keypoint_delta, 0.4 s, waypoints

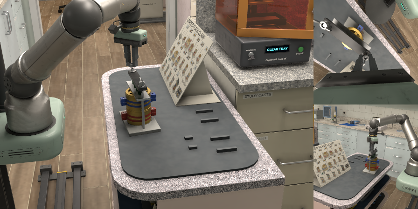R -102 526 1421, 0 100 0, -87 0 50, 17. Base. Camera 741, -1 44 90, 100 3 0

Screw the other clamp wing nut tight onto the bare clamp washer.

R502506501492500504506500496 B500500500
